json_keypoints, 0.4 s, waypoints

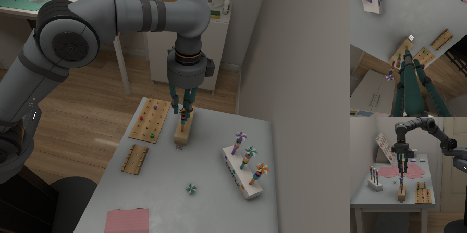R 641 36 167, 0 3 -100, -53 -85 -3, 30. Base. Camera 536 -385 647, 12 63 -77, 99 -17 1
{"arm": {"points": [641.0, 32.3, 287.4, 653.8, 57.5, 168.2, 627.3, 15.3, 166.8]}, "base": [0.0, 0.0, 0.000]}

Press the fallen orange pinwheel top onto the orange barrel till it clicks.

{"arm": {"points": [641.1, 35.8, 283.2, 664.2, 57.8, 163.6, 616.7, 20.9, 162.8]}, "base": [-0.1, 0.1, 0.000]}
